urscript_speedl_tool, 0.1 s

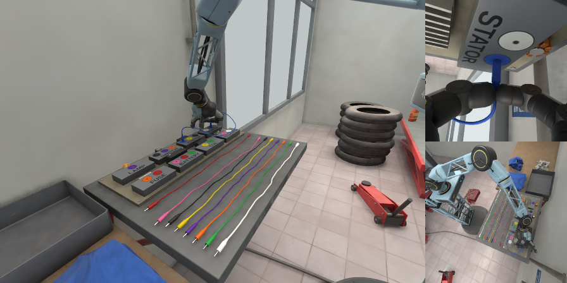R -24 310 1004, 20 71 68, -96 1 27, 0, tips 0 -12 156, 30 97 175, 0 9 159, -30 100 174. Base. Camera 378, -2 39 92, 100 5 0

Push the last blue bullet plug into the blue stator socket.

speedl(in_tool([0.016, -0.001, 0.028, 0.00, 0.00, 0.00]), a=5)
rq_move(255)
set_thumb([0.000, 0.000, 0.000])
set_index([0.000, -0.012, 0.008])
set_middle([0.000, 0.000, 0.000])
set_ring([0.000, 0.000, 0.000])
set_base([0.000, 0.000, 0.00])
